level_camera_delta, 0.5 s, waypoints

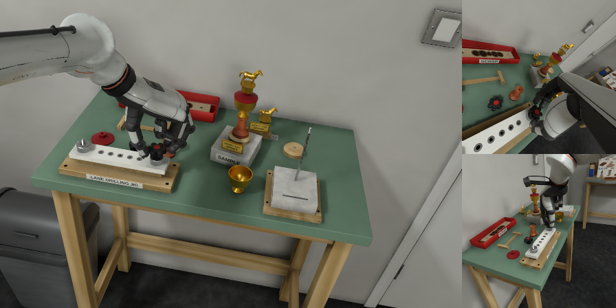R -99 558 704, 0 100 0, 88 0 47, 40, tips 18 35 176, 35 96 178, 10 97 178, -14 60 81, -31 59 73. Camera 1513, 7 62 78, 99 -11 0

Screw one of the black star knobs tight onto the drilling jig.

R499501500500440501510t504495500i499506500m499505500r500497512l501497510
